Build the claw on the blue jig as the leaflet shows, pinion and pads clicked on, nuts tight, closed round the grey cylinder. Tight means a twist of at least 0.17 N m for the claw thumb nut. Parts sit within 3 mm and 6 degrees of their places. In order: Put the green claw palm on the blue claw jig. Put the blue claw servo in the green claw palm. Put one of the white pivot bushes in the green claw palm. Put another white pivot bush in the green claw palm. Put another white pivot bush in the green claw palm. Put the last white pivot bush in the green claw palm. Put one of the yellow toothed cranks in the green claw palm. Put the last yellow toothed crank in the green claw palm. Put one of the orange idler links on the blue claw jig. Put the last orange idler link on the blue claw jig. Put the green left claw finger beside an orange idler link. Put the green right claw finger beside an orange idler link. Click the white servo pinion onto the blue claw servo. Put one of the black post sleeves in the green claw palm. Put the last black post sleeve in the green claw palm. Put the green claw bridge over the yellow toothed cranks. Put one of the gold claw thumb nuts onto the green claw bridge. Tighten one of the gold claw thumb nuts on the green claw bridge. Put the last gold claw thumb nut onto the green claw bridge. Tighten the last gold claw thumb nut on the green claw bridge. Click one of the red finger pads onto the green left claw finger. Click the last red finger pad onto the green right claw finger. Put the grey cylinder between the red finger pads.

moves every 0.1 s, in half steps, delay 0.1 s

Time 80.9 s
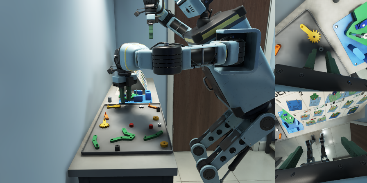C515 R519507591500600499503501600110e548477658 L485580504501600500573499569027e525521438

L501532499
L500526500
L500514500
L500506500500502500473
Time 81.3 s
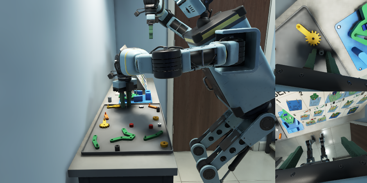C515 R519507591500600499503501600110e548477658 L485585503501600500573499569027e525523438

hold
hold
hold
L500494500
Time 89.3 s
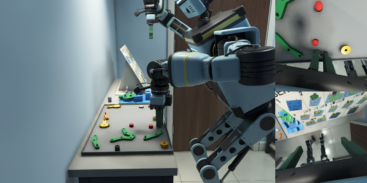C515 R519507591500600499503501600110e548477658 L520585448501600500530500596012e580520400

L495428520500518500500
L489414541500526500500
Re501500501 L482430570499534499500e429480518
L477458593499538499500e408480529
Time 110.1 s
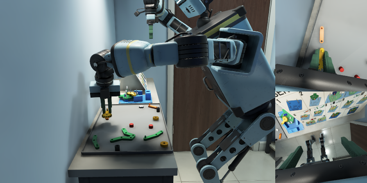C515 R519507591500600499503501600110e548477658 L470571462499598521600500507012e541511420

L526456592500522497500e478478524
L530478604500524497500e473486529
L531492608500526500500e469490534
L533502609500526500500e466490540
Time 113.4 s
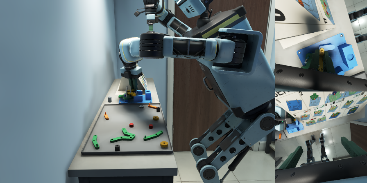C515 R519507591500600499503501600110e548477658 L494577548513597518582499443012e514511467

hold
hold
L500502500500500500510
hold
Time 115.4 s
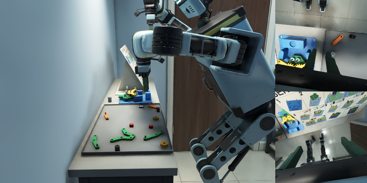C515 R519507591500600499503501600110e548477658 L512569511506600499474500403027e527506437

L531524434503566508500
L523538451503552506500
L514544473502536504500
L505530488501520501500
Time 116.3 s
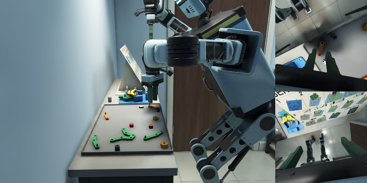C515 R519507591500600499504501600110e548477658 L517578500500600501436501423027e535512425

L500538500
L500530500
L501518499
L500506500499498501473
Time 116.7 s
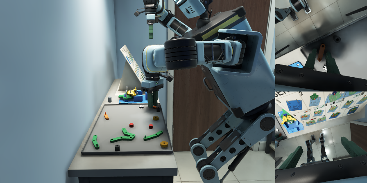C515 R519507591500600499503501600110e548477658 L517585500501600500436501423027e534515426

hold
L500500500500500500500
hold
hold
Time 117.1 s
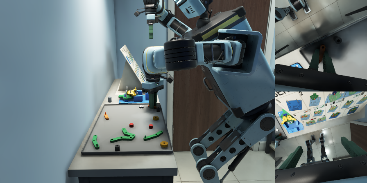C515 R519507591500600499503501600110e548477658 L517586500501600500436500423012e534515426

hold
L500496500500498500500
L499478501500484500500
L499458501500466500500
L499450504500446500500
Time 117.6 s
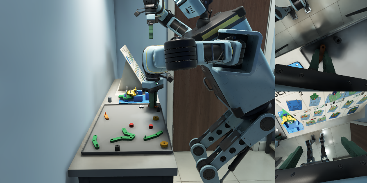C515 R518507591500600499503501600110e548477658 L517582500501600500443500418012e534513426

L496452510500434500500e496472507
L492458514500428500500e492472517
L489462517500426500500e489476517
L489468520500426500500e487482520
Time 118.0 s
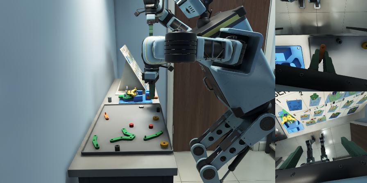C515 R519507591500600499503501600110e548477658 L516572502500600500490500400012e533508428

L487474523500428500500e485482522
L486480527500428500500e481484529
L484484529500426500500e481486529
L483488530500426500500e481488529
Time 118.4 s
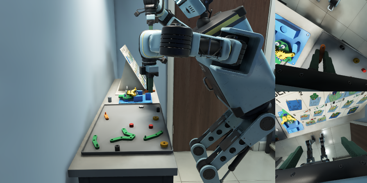C515 R519507591500600499504501600110e548477658 L513567508501600499544499410012e529504434

L483492530500426500500e483488528
L483496530500426500500e483488530
L481498532500428500500e483490530
L481500532500428500500e483492533
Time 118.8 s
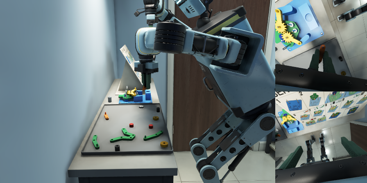C515 R519507591500600499503501600110e548477658 L509565514501600499585499447012e525502441

L483502533501426501500e486490530
L482502535501426501500
L480502536500428500500
L479506538500428500500
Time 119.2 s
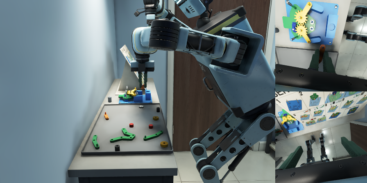C515 R519507591500600499503501600110e548477658 L505566522501600500600499500012e522500449

L479512538500428500500e485496540
L481522532500434500500e486502536
L485526525501446501500e490504526
L491518513501470501500e494506516
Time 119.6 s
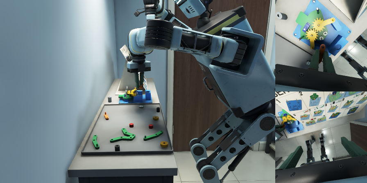C515 R519507591500600499503501600110e548477658 L501569530501600500587499549012e519501456

hold
hold
L501500499500500500500
hold
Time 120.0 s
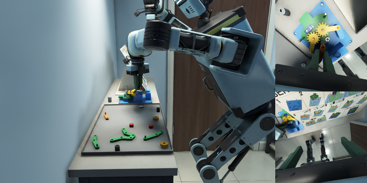C515 R519507591500600499503501600110e548477658 L500571530501600500583499556012e518501457

hold
L500504500501498501500
L501508501503496503500
L503510500503498503500
L500510500
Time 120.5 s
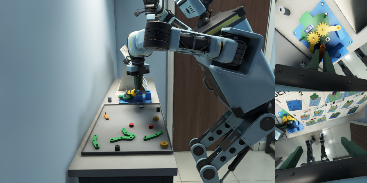C515 R519507591500600499503501600110e548477658 L500572531500600501582499558012e518502456

L500510500
L500512500
L500512500
L500510500
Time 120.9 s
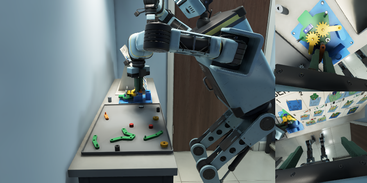C515 R519507591500600499503501600110e548477658 L500575530500600502582499558012e518503456

L500510500
L500512500
L500512500
L500510500
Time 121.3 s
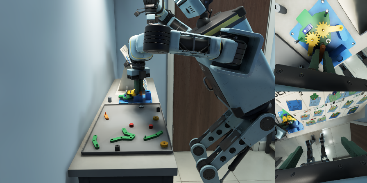C515 R519507591500600499503501600110e548477658 L500577530500600502582499557012e518505456

hold
hold
L500500500
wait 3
L500500500500500500510
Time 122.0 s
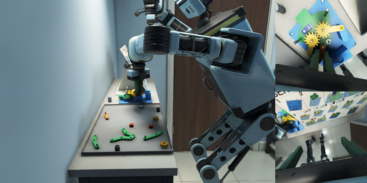C515 R519507591500600499503501600110e548477658 L500578530499600502582499558012e518505456

L500500500500500500508
hold
hold
L500492500
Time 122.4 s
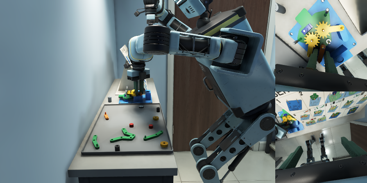C515 R519507591500600499503501600110e548477658 L500578530500600502582499558020e518505456

L500470500
L491456486503502500507
L468460449507506504500
L450474416512510508500
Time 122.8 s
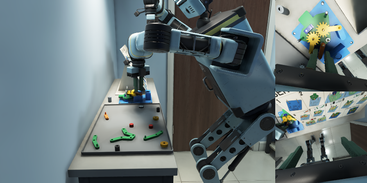C515 R519507591500600499503501600110e548477658 L499571528499600503583499556027e520503450

L442488400514514508500e547512405
L439498398516516509500e550516413
L436498398517516511500e553522419
Re499502501 L438498396520516511500e554530427
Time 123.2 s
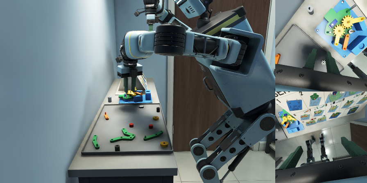C515 R519507591500600499503501600110e548478658 L486569506493599515588499547027e531507431

L438498396520516511500e548530439
L439504398519516509500e543528453
L442512400517516508500
L447522413516514506500
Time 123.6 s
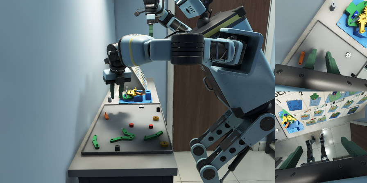C515 R519507591499600499503501600110e548477658 L472569484489594531593498536027e541513420

L465540441510510504500
L482542470504506504500
L494526489
hold
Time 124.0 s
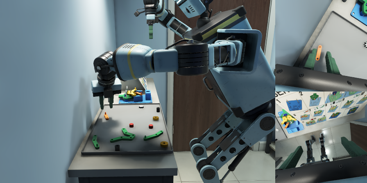C515 R518507591500600499504501600110e548477658 L466577473489592538595499530027e541518419

hold
hold
L500518500
L500536500
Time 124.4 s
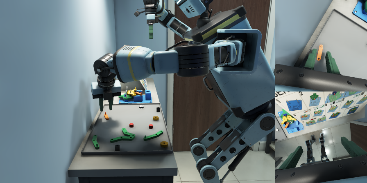C515 R519507591500600499503501600110e548477658 L466578472489592538595499530027e541519419

L499540501503500500500
L499532501e499506501
L500518500500498500500
hold
